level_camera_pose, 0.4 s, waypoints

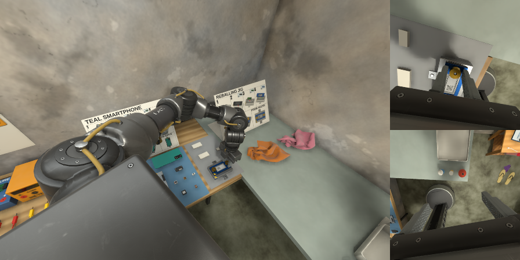R 563 271 -74, 0 100 0, 70 0 -72, 110. L 171 673 449, 0 100 0, 50 0 -86, 30. Base. Head 46 44. Camera 717, 0 70 72, 100 0 0
R641568231500600500570500428110 L543668362500600500550500414030 B500500500 E500500

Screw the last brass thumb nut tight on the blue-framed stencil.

L543668362500600500584500445030
